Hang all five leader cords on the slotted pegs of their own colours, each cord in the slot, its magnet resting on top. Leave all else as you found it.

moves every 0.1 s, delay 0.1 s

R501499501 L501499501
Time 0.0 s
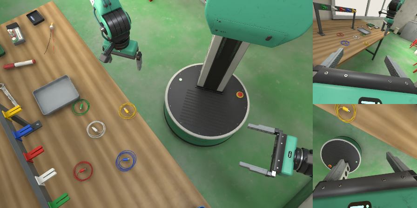C566 R475682375501600499404501529110e439574442 L570665291408519534534494594110e686689328

R500499500
R499500498499499500500
R496500495498497501500e496511505
R493501491496495501500e495519508
R490502487495494502500e493526510
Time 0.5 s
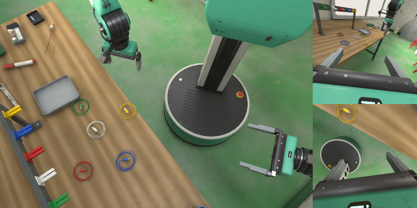C566 R474683374500600498404501527110e438575443 L570665291408520534534494594110e686689328

R488503483494492502500e492532509
R487503478494490503500e489539510
R486503474493488504500e489544507
R487504470493487505500e489548501
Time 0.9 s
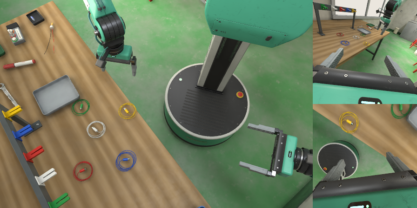C566 R469684366498599490401500515110e435588447 L570665291408520534534494594110e686689328

R488504466493485506500e490552494
R490503462493484506500e491553488
R492501457493483507500
R495499454493482509500e493551474
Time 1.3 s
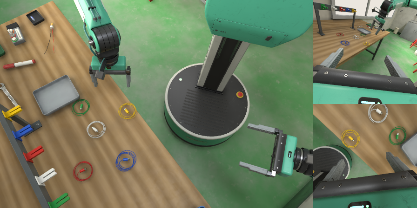C566 R463686352494598479400493494110e431608446 L570665291408520534534494594110e686689328

R498496452494482510500e495546467
R502492451494482510500e497538462
R505490452495483511500e499534458
R507488454496484512500e500527457
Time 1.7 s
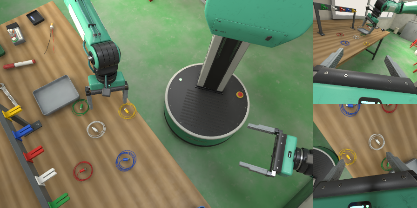C566 R462684331489594468408478469110e429627433 L570665291408520534534494594110e686689328

R508485456496485512500e501520458
R509484461497486510500e503514460
R509485468498488509500e504510464
R508485473498491509500e504508469
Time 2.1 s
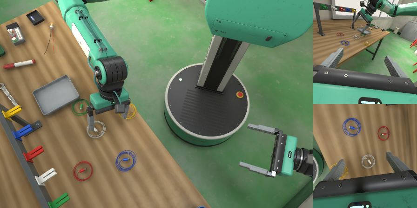C566 R465679312482590460422462451110e429636416 L570665291408520534534494594110e686689328

R507488480498493507500e503504477
R505491487499496504500
R502495494499498502500
hold
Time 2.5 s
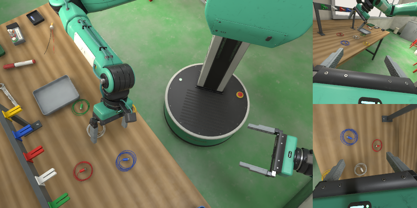C566 R467674303478587456432454443110e431638406 L570665291408520534534494594110e686689328

hold
hold
hold
R502498501
hold
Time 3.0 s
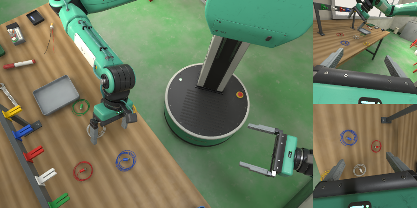C566 R467674302477587455432453443110e431638405 L570665291408520534534494594110e686689328

hold
hold
R497502498501499501485
R491505493502496504470
R486509488505490509500
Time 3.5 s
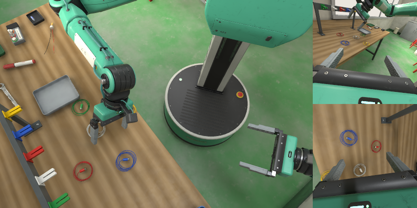C566 R467674302477587456433453443102e431638405 L570665291408520534534494594110e686689328

R482512485508484515485
R480514484511479519500
R480514483512476520485
R480514483514476521500
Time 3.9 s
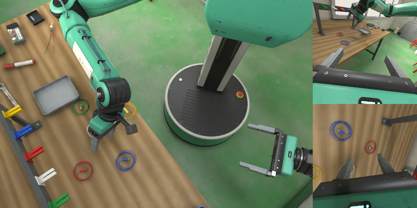C566 R460679295469586459457449425066e432639400 L570665291408520534534494594110e686689328

R481516484515476521485
R482517485515477520500
R482518486516477519488
R484520487517477519500
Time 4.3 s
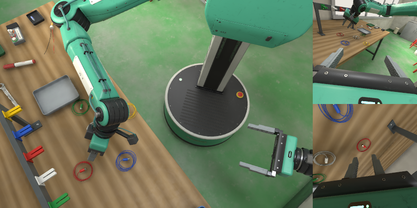C566 R451686288457583465501462408036e434640392 L570665291408520534534494594110e686689328

R487523489518478518500
R491523492516482516500
R494522495513486512500e507502484
R497518499508491507500
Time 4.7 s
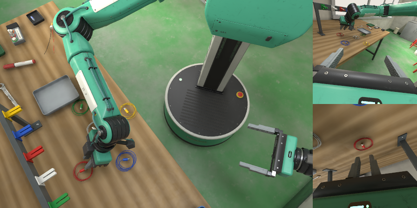C566 R445696282446578470537491408024e437641384 L570665291408520534534494594110e686689328

R499512500503496503500
R500506501
R501501501
R501499501500500500500
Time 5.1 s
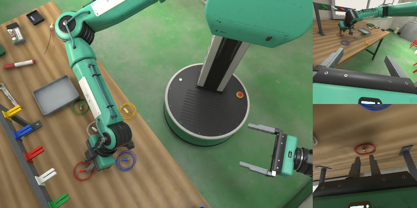C566 R444702282443577471545500411024e438642381 L570665291408520534534494594110e686689328

R501499501
R500500501
R497502499
R494506498
R490510496500500501500
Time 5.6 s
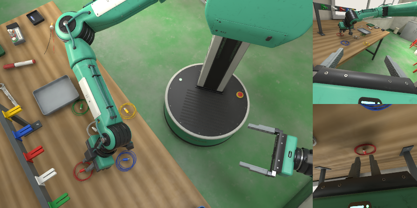C566 R443703281443577471545500411024e438642381 L570665291408520534534494594110e686689328

R488514495
R490514496
R494512498
R497507500
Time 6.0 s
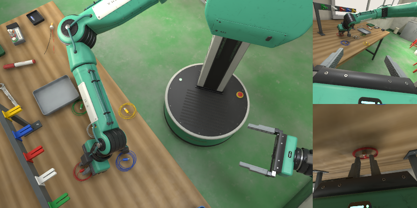C566 R438710279442576472545501411024e440644380 L570665291408520534534494594110e686689328

R499504500
hold
R501500501
R501499501500500500476
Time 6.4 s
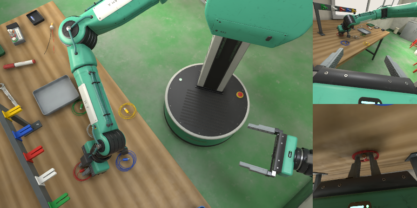C566 R438711279442576472545501411024e440645380 L570665291408520534534494594110e686689328

hold
hold
hold
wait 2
R500492501
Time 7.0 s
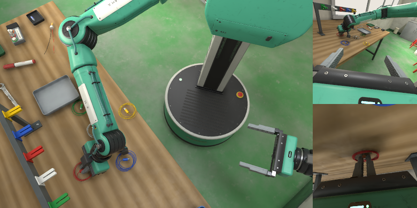C566 R438712279442576472545501411009e440645380 L570665291408520534534494594110e686689328

R500483501499501500500
R500471502493507497500
R500465503487514494500
R499466504481520492500
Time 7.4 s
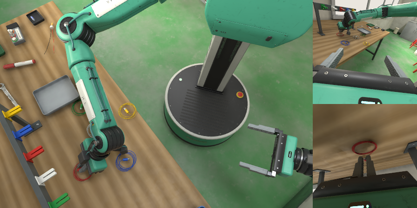C566 R438703279443576470538493408009e439643381 L570665291408520534534494594110e686689328

R499471504478524490500
R499473505476525488500
R499474505476525488500e495498512
R499474506476525487500
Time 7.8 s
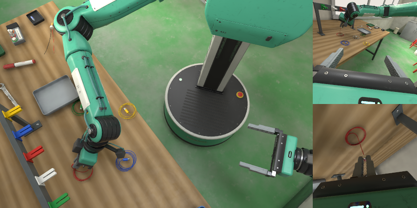C566 R437691281444575465502459409009e436642387 L570665291408520534534494594110e686689329

R499474506476525487500
R499474507476526486500
R499475507476525486500
R499474507476525485500
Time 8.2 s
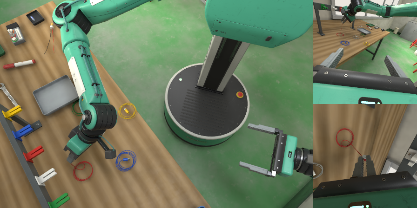C566 R436680284445573460460435435009e434642393 L570665291408520534534494594110e686689328

R500475507477524485500
R499474508477524484500
R499475509477524483500
R499475509477524483500
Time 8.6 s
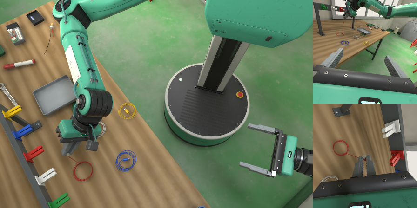C566 R436670287447571454428434479009e433642399 L570665291408520534534494594110e686689328

R499475509477524483500
R499475509477524482500e498498511
R499475510478523482500
R498475510478523482500
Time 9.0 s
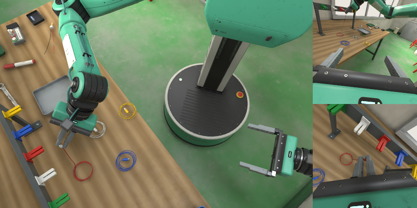C566 R435659290449569448414457527009e432642404 L570665291408520534534494594110e686689328

R498475510479522482500
R494475509482519483500
R491477507485515487500
R489486502491509492500
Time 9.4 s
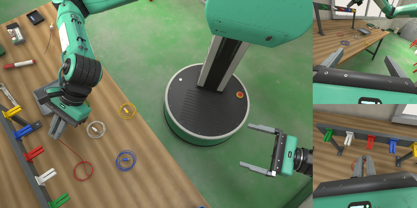C566 R433649294451567444420491560009e431642409 L570665291408520534534494594110e686689329

R490494498496504497500
R494498497
R499499499499500500500
hold
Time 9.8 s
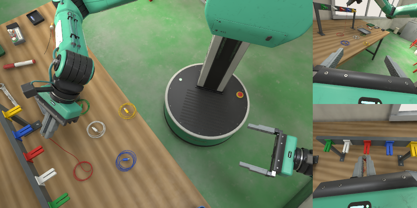C566 R429647294451566443424499564009e431641410 L570665291408520534534494594110e686689328

hold
hold
hold
hold
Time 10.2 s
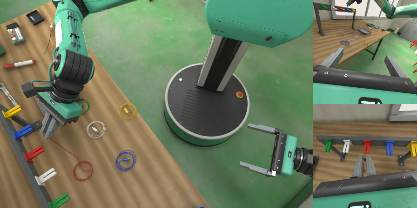C566 R429647294451566443423499564009e431641410 L570665291408520534534494594110e686689328

hold
hold
hold
hold
hold
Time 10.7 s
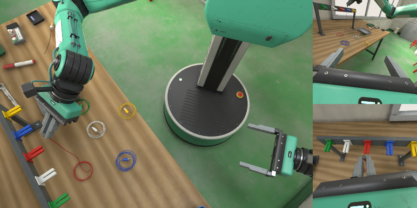C566 R429647294451566443423499564009e431641410 L570665291408520534534494594110e686689328

R501502499
R499506498
R497510496
R495512494
R494512492500500499500
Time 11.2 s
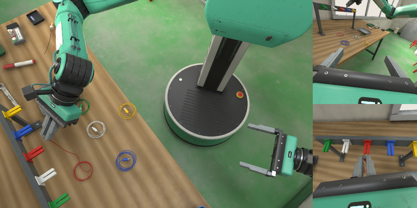C566 R428650293451566443423499564009e431642410 L570665291408520534534494594110e686689328

R491509492499500499500
R490504492
R490501493
R491499493
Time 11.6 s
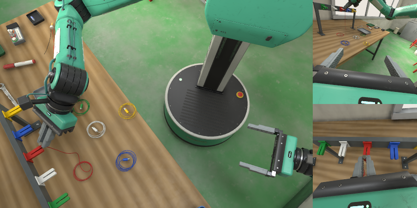C566 R424654289452566442423501564009e432644408 L570665291408520534534494594110e686689328

R492499493500499499500
R493499494
R493500496
R496501498
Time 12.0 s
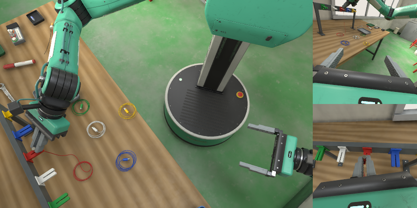C566 R420655285453567442423501564009e433645406 L570665291408520534534494594110e686689329

hold
R501500501
hold
hold
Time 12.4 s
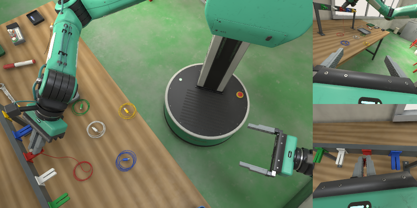C566 R419655284453566442423501564009e433645406 L570665291408520534534494594110e686689329

hold
hold
hold
hold
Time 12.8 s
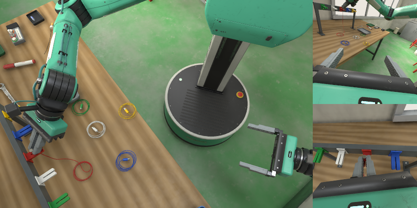C566 R419655285453566441423501564009e433645406 L570665291408520534534494594110e686689329

hold
hold
hold
hold
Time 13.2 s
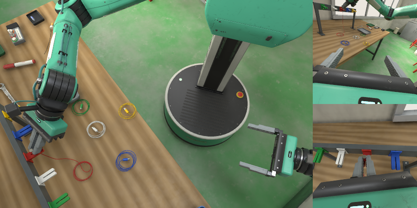C566 R419655285453566441423501564009e433645406 L570665291408520534534494594110e686689329

hold
hold
hold
R501500501500501500515
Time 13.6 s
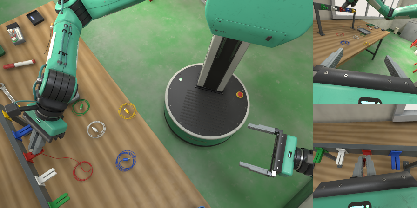C566 R419655285453566441423501564009e433645406 L570665291408520534534494594110e686689328

hold
R501499500
hold
hold
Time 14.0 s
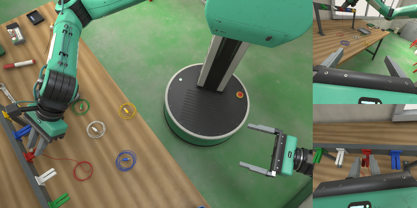C566 R419655284453566442423502564024e433645406 L570665291408520534534494594110e686689328

hold
R502498502
R506497507
R511497514500500499500
